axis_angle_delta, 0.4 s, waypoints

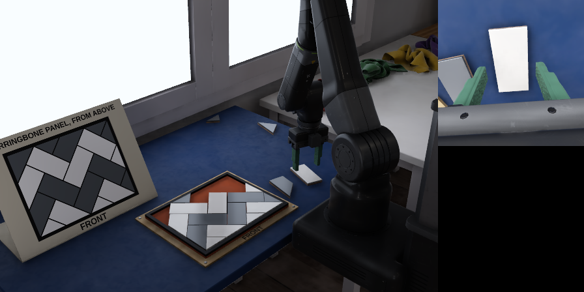R 343 -161 44, 0 0 -100, -35 -94 0, 64. Base. Camera -539 1053 903, 63 -61 -47, -70 -72 -1

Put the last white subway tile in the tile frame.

position: -0.1 0.0 -2.4
base: 0.0 0.0 0.0
